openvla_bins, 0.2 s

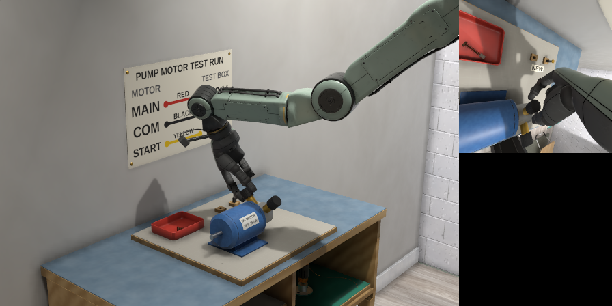R 43 100 1755, 53 82 -22, 1 26 97, 11, tips 4 35 149, 35 77 150, 8 54 83, -13 49 75. Base. Camera 751, 0 -95 -30

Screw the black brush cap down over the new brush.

128 128 128 128 128 128 0 132 133 127 126 123 127 128 128 128 128 128 128 128 128 128
